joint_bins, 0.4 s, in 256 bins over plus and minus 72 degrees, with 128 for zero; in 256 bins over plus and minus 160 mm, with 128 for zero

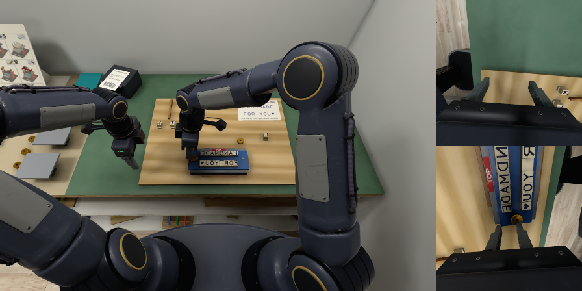R joints -28 54 10 89 -17 52 -42, 411 98 877, -13 15 -98, -99 -2 13, 30. L joints 28 22 28 116 -40 51 -64, 391 260 900, 0 0 -100, 100 0 0, 82. Torso joints 497. Base. Head 0 58. Camera 41 1 1496, 54 0 -84, 0 -100 0

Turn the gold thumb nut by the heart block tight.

130 125 128 132 128 127 126 68 128 128 128 128 128 128 128 190 128 128 128 128 128 128
